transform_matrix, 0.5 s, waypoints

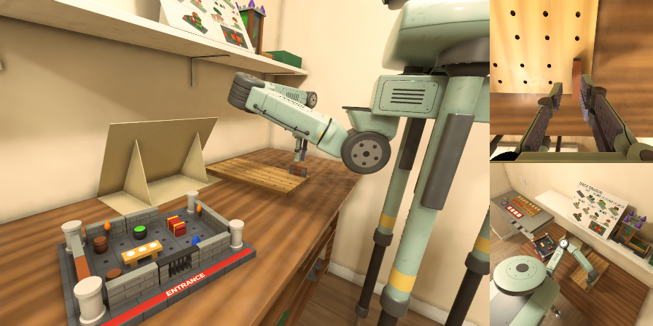R 453 -321 107, 0 0 -100, -16 -99 0, 28. Base. Camera 254 662 355, 41 -87 -28, -90 -44 6
matrix: 0.988 -0.156 0.002 0.453 -0.156 -0.988 0.005 -0.321 0.001 -0.005 -1.000 0.107; gripper: 0.028
base: 0.000 0.000 0.000

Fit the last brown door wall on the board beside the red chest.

matrix: 0.984 -0.177 0.001 0.450 -0.177 -0.984 0.000 -0.331 0.001 0.000 -1.000 0.102
